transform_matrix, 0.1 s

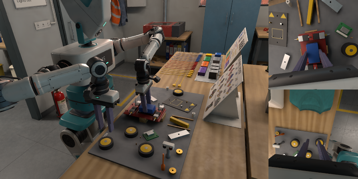R 340 -295 176, 0 0 -100, -100 0 0, 37. L 375 56 70, 6 10 -99, 0 -99 -10, 49. Base. Camera 732 -789 658, -41 79 -46, 90 43 -5
right matrix: -0.001 -1.000 0.002 0.340 -1.000 0.001 0.002 -0.295 -0.002 -0.002 -1.000 0.176; gripper: 0.037
left matrix: 0.998 -0.002 0.057 0.375 -0.007 -0.995 0.100 0.056 0.057 -0.100 -0.993 0.070; gripper: 0.049
base: 0.000 0.000 0.000

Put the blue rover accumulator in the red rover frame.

right matrix: -0.001 -1.000 0.003 0.340 -1.000 0.001 0.001 -0.295 -0.001 -0.003 -1.000 0.176
left matrix: 0.999 -0.003 0.048 0.373 -0.006 -0.997 0.074 0.054 0.048 -0.074 -0.996 0.069; gripper: 0.039
